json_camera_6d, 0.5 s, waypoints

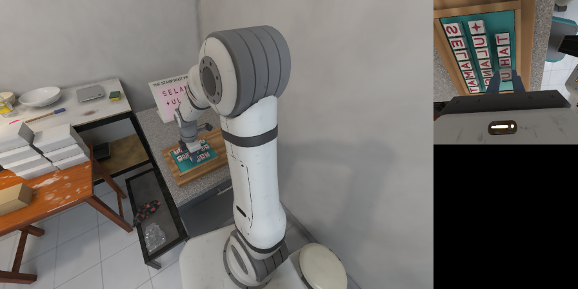R -109 57 716, 0 69 72, 52 61 -59, 25. Base. Head -17 46. Camera 637, 0 -69 -72
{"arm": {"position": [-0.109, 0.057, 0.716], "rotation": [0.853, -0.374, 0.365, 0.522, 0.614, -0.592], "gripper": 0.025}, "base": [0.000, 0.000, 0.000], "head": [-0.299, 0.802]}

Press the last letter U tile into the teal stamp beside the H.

{"arm": {"position": [-0.110, 0.066, 0.724], "rotation": [0.852, -0.375, 0.365, 0.524, 0.613, -0.591], "gripper": 0.000}, "base": [0.000, 0.000, 0.000], "head": [-0.299, 0.802]}
